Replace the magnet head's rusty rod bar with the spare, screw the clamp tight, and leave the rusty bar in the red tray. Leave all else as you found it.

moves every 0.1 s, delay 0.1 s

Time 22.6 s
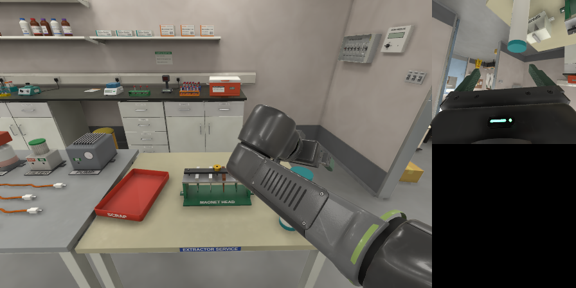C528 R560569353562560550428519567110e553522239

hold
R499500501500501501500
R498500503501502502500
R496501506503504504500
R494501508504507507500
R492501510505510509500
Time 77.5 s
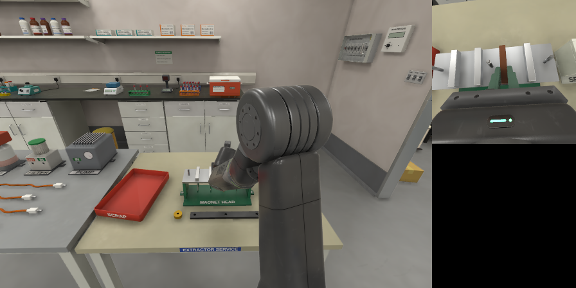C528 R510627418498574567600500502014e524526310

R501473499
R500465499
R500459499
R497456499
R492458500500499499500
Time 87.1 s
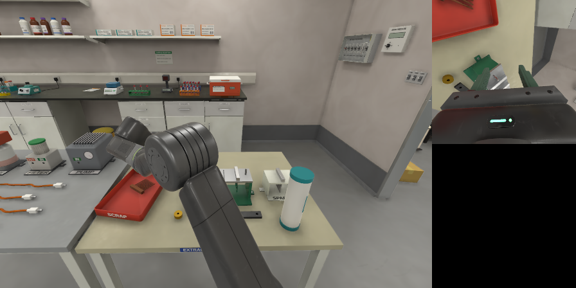C528 R452609423530579554517440578056e489543320

R554502499497514507500
R553502499497514508500
R553501499497514508500
R553502500497514508500
R553502500497515508500
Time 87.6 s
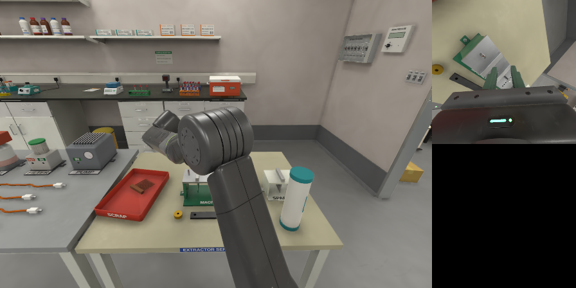C528 R481610423530586541546449573029e503536320

R553501499497514508500
R553501499497514508500
R553501499497514507500
R553502500497514507500
R552501500497514508500
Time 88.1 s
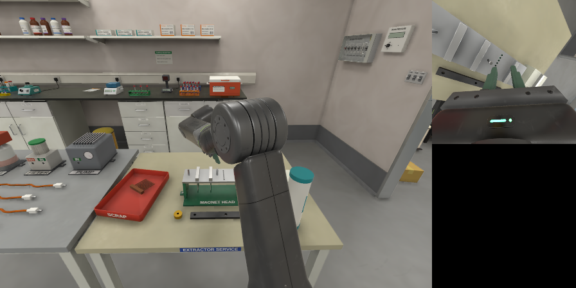C528 R510612423526592528571462560029e516532321

R552501499497514508500
R552501499497514507500
R552503500497514507500
R551505500498515508500
R551508499498515508500
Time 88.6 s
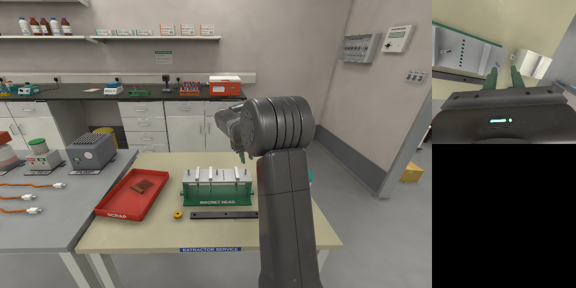C528 R536613424519597518587475542029e528533325

R550511499497514508500
R548515500497514508500
R547517500497514508500
R541518499498512507500
R534516499498510505500
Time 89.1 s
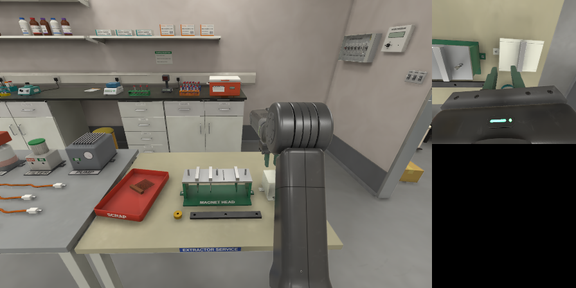C528 R565620425505600508599493515029e542537333

R523511499499508503500
R514507499499505502500
R506503498500502501500
hold
hold
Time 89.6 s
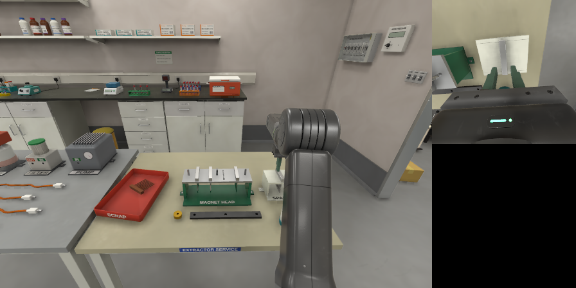C528 R576627425500600505600500502029e548541337

hold
R501499499
hold
hold
hold
hold
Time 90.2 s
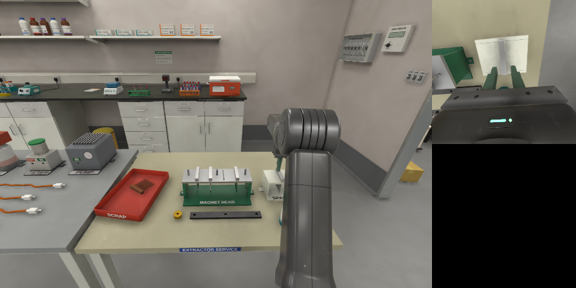C528 R577627425500600505600500502029e548541337

hold
hold
hold
R499498498
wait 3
R500505498
R500512498
R499516498
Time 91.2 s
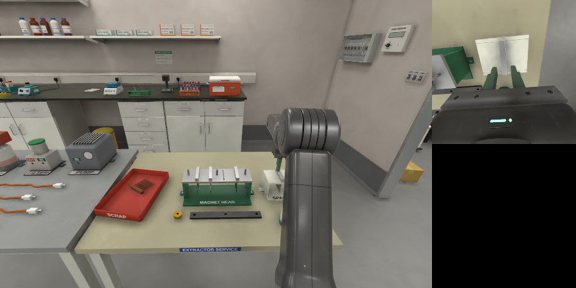C528 R576627425500600505600500502029e548541337

R499517498
R500515498
R500511498
R500506498
hold
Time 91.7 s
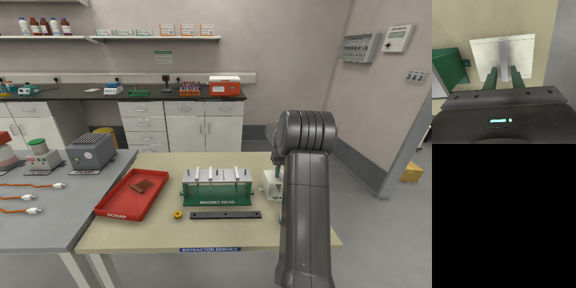C528 R576636424500600505600500502029e548543339

hold
hold
R500499499500500500470
hold
hold
hold
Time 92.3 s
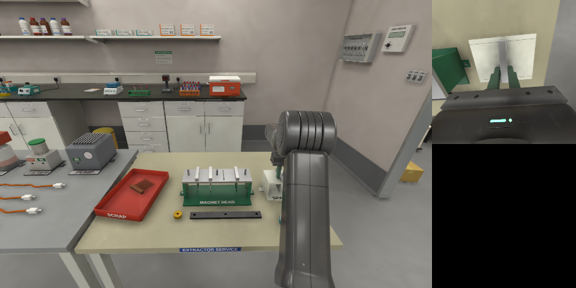C528 R576636424500600505600500502017e548543340

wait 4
R501493499
R501486499
R500479498
R500474498
R500466499
